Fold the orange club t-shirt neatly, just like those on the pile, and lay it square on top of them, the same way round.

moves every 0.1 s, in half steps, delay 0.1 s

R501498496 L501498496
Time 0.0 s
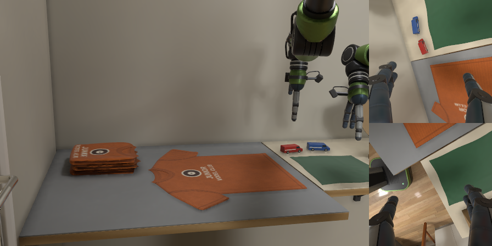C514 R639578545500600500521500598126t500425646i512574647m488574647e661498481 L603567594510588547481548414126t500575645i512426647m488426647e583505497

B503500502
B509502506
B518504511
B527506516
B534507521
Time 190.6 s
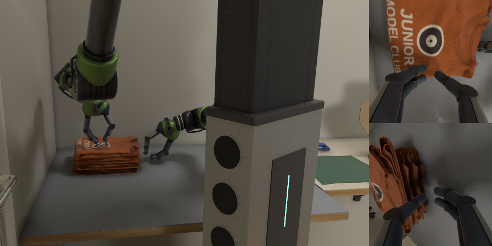C514 R472618595440579487578561514015t500483646i512515647m488515647e543548530 L429596570508599510598490518014t500516645i512485647m488485647e446534484

R509476510502500491500
R503468512502500489500
R497460513503500487500
R493452516503500485500
R492448518504500483500
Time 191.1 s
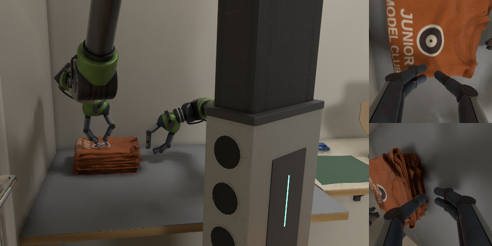C514 R473611598447584489583554515014t500484646i512515647m488515647e544548529 L429596570508599510598490518014t500516645i512485647m488485647e446534484

R490446521504500481500
R488450519504500481500
R484452518504500481500t500497500i500503500m500503500
R471454519505502478500
R459454518505502476500
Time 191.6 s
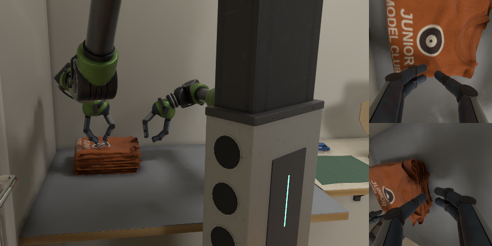C514 R471602603459591491589542516017t500483646i512516647m488516647e542548530 L429596570508599510598491518014t500516645i512485647m488485647e446534484

R444458515506502474500
R433460513506502472500
R428468508506502472500
R428476506506502474500
R429486502507502476500
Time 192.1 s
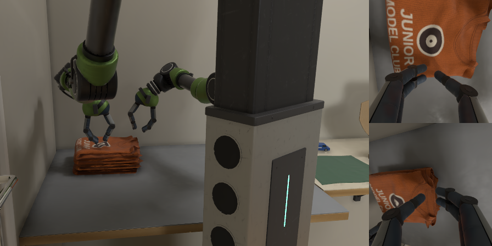C514 R459595606478597495596523516020t500481646i512518647m488518647e535545537 L429596570508599510598491518014t500516645i512485647m488485647e446534484

R428492500507502478500
R428498498507502478500
R425500497507502478500
R425502495507502478500
R427504494506502480500
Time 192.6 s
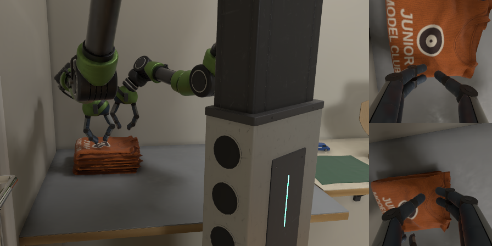C514 R442594607497600500599503515020t500481646i512518647m488518647e519539545 L429596570508599510598491518014t500516645i512485647m488485647e446534483

R434504490506502482500
R442506491505502485500 L502500498t500503500i500497500m500497500
R451510491503500487500 L505508495500500502500
R457516491504500489500 L508518490501500504500
R463524490502500491500 L511524487499500506500
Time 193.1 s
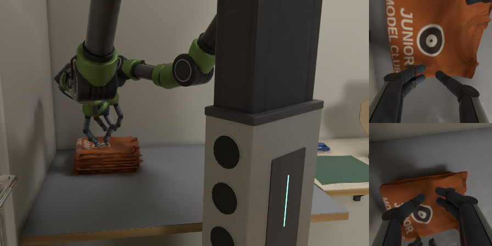C514 R430596606508600503599492514020t500481646i512518647m488518647e509533548 L430597569507599510598491518019t500518645i512482647m488483647e446534483

R467530491502500491500 L511524487
R476530493503500493500 L510522490499500504500
R483528496 L506522492
R491524496502500498500 L503520495
R497520497 L502516498500500502500
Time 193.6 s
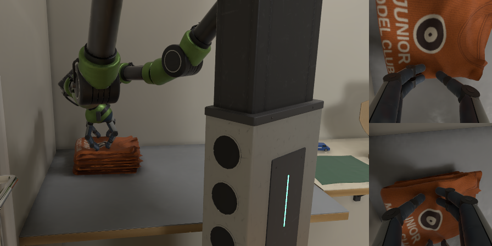C514 R424603605513599504598486514020t500481646i512518647m488518647e500525552 L431603567504599509598494518020t500519645i512482647m488482647e448536481

R500516498 L502514498
R502514498 L502514498
R502512498 L502512498
R502510498 L502510498
R502508498 L502510498
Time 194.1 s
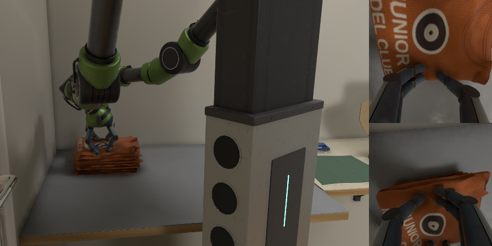C514 R424606605514599504598486514019t500481646i512518647m488518647e499524552 L431606567504599510598495518020t500519645i512482647m488482647e448536482

R503508497t500499500 L502510498
Lm500499500
Rt500498500
Rt500497500
hold
Rt500497501
Lm500498501
Rt500497502 Lt500501501
hold
Rt500495502i500501500m500501500 Lt500502500m500497501
Rt500493502i500503500m500503500 Lt500503500i500497499m500495501
R508504498500500500500t500494502i500501500m500501500 L506504499t500502500i500498499m500496501
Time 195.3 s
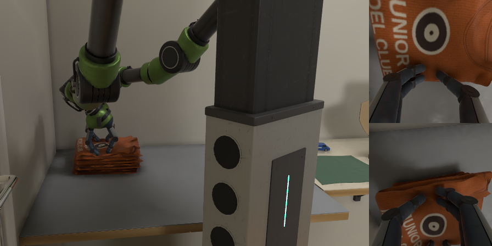C514 R424607605513599505598486514019t500482645i512518647m488518647e498523553 L431607568503599510598495518020t500519646i512482647m488482646e448535482

R510504500498500502500t500489501i500505500m500506500 L508504498t500506501i500494500m500492502
R512504499t500492501i500502500m500503500 L510502500t500504500i500496500
R512504499t500486501i500508500m500509500 L510502500t500509500i500491500m500489501
R512504499500500502500t500490501i500505500m500505500 L510504500t500505500i500495501m500492501
R512504499t500485501i500509500m500511500 L510504500t500510500i500490501m500487501
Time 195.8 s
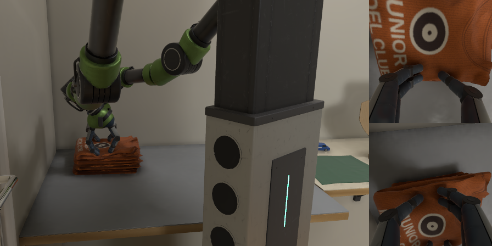C514 R425607605512599504598488514029t500477645i512522646m488522646e500525552 L432607568503599510598495518030t500524645i512477646m488478646e448535482

R510504498t500488501i500503500m500507500 L510504500t500508500i500493501m500489501
R510504498t500485500i500505500m500510500 L510504500500500498500t500514500i500489500m500485500
R510504498498500500500t500487500i500502500m500507500 L510504498t500512501i500493500m500487501
R510504500t500486500i500505500m500504500 L512502499t500517501i500489500m500484501
R510504500498500502500t500487500i500505500m500501500 L510502498500500500500t500513500i500491500m500486501
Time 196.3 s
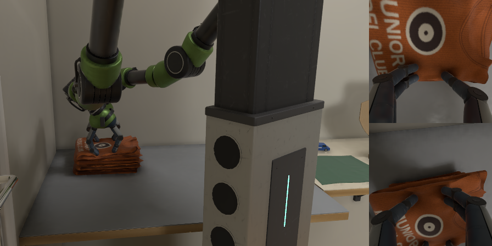C514 R427607605510599504598489514051t500464645i512530646m488535646e503528551 L434607568504599509598495518050t500534645i512466646m488468646e449536482

R510504500t500488500i500505500 L510504498t500513500i500491500m500485500
R510504498t500488500i500505500m500501500 L510504498t500513500i500492500m500486500
R510504498500500500500i500505500m500502500 L510504498500500500500t500503500i500497500m500495500
R510504498t500491501m500503501 L508504498t500489500i500507500m500507500
R508504498500500500500t500491501i500505501m500504501 L508502498500500500500t500479498i500514499m500514499
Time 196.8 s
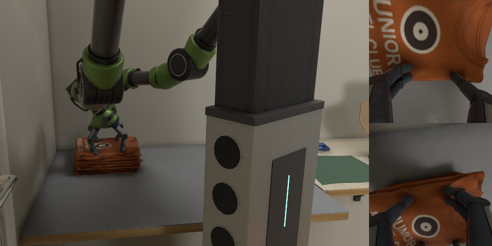C514 R429607606508600503599491514064t500456644i512537646m488536646e505529550 L437607568503600509598495518073t500547645i512457646m488457646e450536482

R508504498500500500500i500504500m500504500 L510502500t500477497i500518499m500518499
R510504498500500500500t500491500i500505500m500505500 L510502500500500500500t500487498i500511499m500513499
R510504500500500500500t500493500 L510502500t500498500i500503500m500504500
R510504500500500500500t500491500i500505500m500505500 L510502500t500515502i500489501m500489501
R510504500500500500500t500493500 L512502499500500500500t500517503i500488502m500488502
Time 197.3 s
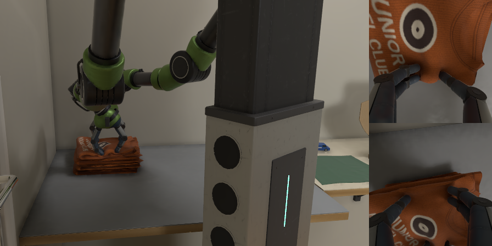C514 R431607606507600503599493514074t500451645i512542647m488542647e507531550 L438607569502600509598496518039t500526643i512471645m488471645e451536481

R510504498t500491500i500505500m500505500 L512502499i500491501
R510504498500500500500t500493500m500504500 L510502500t500511501i500491501m500490501
R510504500t500492499i500506500m500506500 L508502498t500511500i500489500m500487500
R510504500 L508502498500500500500t500511499i500489500m500487500
R510504500t500493499i500505500m500505500 L508504498t500512499i500486499m500484500
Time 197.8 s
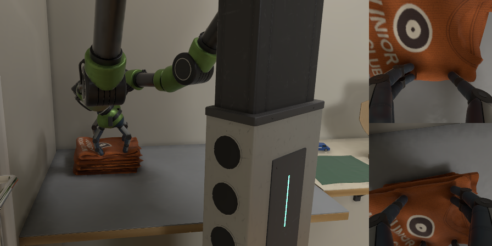C514 R433607606506600503599494515088t500444645i512549647m488549647e509532549 L440607569502600509598496518073t500547646i512456647m488458646e452537481

R510502498500500500500 L508504498t500509499i500490499
R510502498t500494499i500505500m500505500 L508502498t500513498i500483498m500480498
R508502498t500496500 L508502498t500507499i500489499m500485498
R508502500t500495500i500506500m500506500 L508502498500500500500t500510499i500486498m500482497
R508502500t500497500i500503500m500503500 L508502500i500492499m500488498
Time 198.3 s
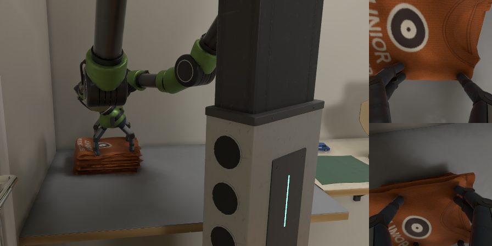C514 R435607606505600503599495515100t500438645i512555647m488555647e511533549 L442607569501600509598497518106t500562644i512439645m488439646e453537481

R510502500t500495500i500505500m500505500 L510502500t500507500i500492499m500488498
R510502498t500497500i500503500m500503500 L510500500t500505500i500494500
R510502500500500500500t500495500i500506500m500505500 L508500498m500493499
R510502500t500497500i500503500 L508500498t500502500i500497500m500494499
R510502500t500495500i500505500m500505500 L508500500t500498501i500502501m500501501
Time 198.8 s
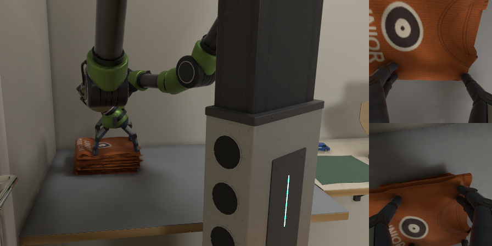C514 R436607607505600503599495515110t500433645i512560647m488560647e512534548 L443607570501600509598497518126t500571644i512428645m488427644e454537481

R510502500t500497500 L508500500t500496502i500506502m500508503
R510502500t500495500i500505500m500505500 L510500500500500500500
R510502500t500497500 L510500500t500499501i500504502m500506502
R508502498 Li500502501
Rt500501501 Lt500501500i500501501
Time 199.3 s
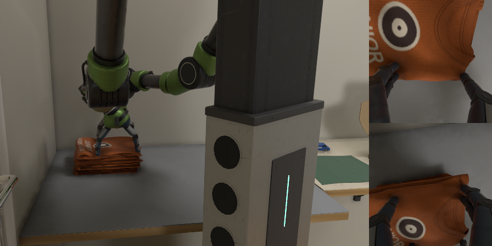C514 R438607607504600503599496515124t500426645i512567647m488567647e514535548 L445607570501600509598498518121t500568646i512431646m488430646e455537481

R503498497t500505502i500498501m500498501 L503498497
R503492497t500509503i500495501m500495501 L503492497
R503482497t500513504i500492502m500492502 L503482497m500504502
R503472497t500513503i500492501m500492501 L502470498i500502501
R502458498i500495501 L502456500i500502500
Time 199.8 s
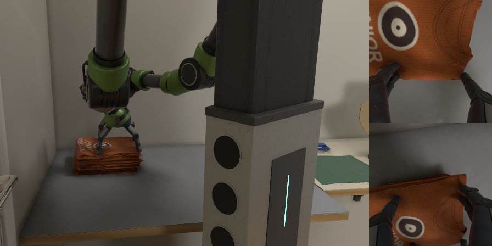C514 R438605607504600503599495515110t500435648i512562648m488562648e514536547 L446605570501600509598497518120t500569646i512431647m488432647e455538480

R502444498t500494497i500507498m500507498 L502446498i500501500m500500499
R502438498i500509498m500509498 L502440498
R502438498 L500440498i500499500
R500444498t500497499 L500444498m500499500
R500450498 L500452498
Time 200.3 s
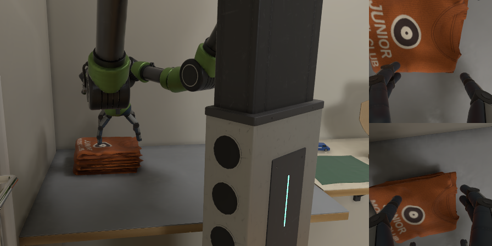C514 R439594607505600503599495515118t500432645i512567647m488567647e515536546 L446594570501600509598497518119t500569646i512432647m488433646e455538479

R500464498 L500464498
hold
hold
R502496498
L502498498
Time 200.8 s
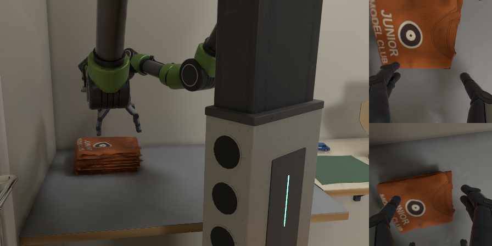C514 R439589607505600503599495515119t500431645i512568647m488567647e515536547 L446589570501600509598497518120t500569646i512432647m488432646e455538480

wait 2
R503498497
R512496491 L504498491
R524494486500500502500 L509496486
R540492479 L517494476502500502500
R555490471502500502500 L522490470504500501500
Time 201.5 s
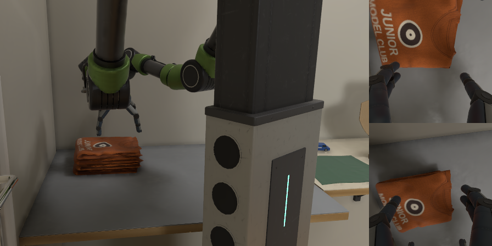C514 R440588606505600503599495515119t500431645i512568647m488567647e516537546 L446588569501600509598497518120t500569646i512432647m488432646e455539479

R570486464502500502500 L526488463504500501500
R579484459502500502500 L529488458504500501500
R583484459503500503500 L531488454505500503500
R585484458 L531488454505500503500
R585484458502500502500 L531488454
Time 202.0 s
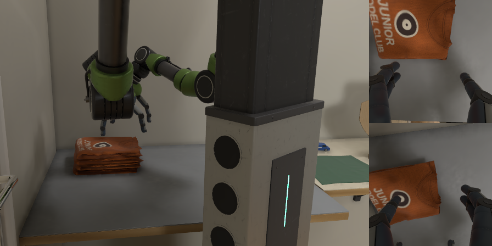C514 R454586599503600505599497515119t500431645i512568647m488567647e528544536 L451586562500599512598498518120t500569646i512432647m488432646e459543470

R584484456502500502500 L531488456504500501500
R584486456504500501500 L531488456504500501500
R586484456 L532488454504500501500
R586484456502500502500 L532488454504500501500
R586484456502500502500 L532488454504500501500
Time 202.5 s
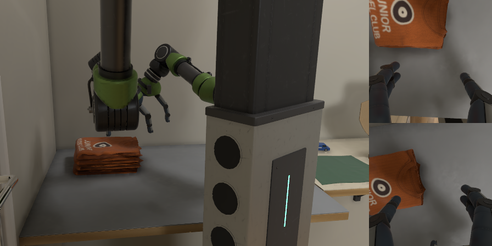C514 R472583591501600507599498515119t500431645i512568647m488567647e541549523 L458584553498599516598499518120t500569646i512432647m488432646e463547459

R584484456502500502500 L531488454505500503500
R583484459502500502500 L531488456505500503500
R577486462502500502500 L529490458504500501500
R570488466502500502500 L526490463504500501500
R557490471502500502500 L520492469
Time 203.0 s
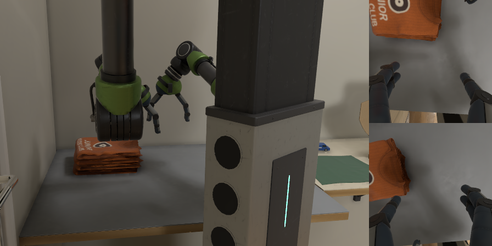C514 R490579582499600509599500515119t500431645i512568647m488567647e551550509 L465581544497598519598500518120t500569646i512432647m488432646e467549448

R542492476 L515494476
R526494486 L509496486
hold
hold
hold
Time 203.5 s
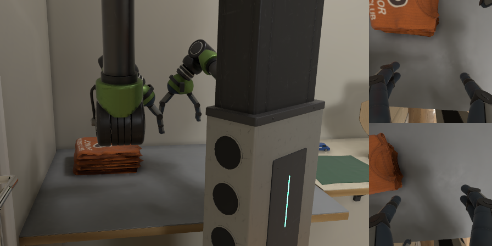C514 R498578578498599510599500515119t500431645i512568647m488567647e555550502 L467580539497598520598500518120t500569646i512432647m488432646e468550444

hold
hold
hold
hold
hold
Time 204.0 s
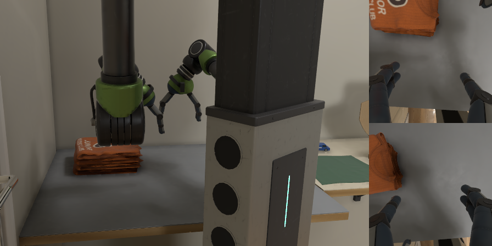C514 R498578578498599510599500515119t500431645i512568647m488567647e555550502 L467580539497598520598500518120t500569646i512432647m488432646e468550444

hold
hold
hold
hold
hold
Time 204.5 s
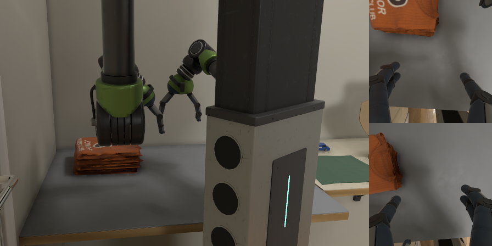C514 R498578578498599510599500515119t500431645i512568647m488567647e555550502 L467580539497598520598500518120t500569646i512432647m488432646e468550444

done
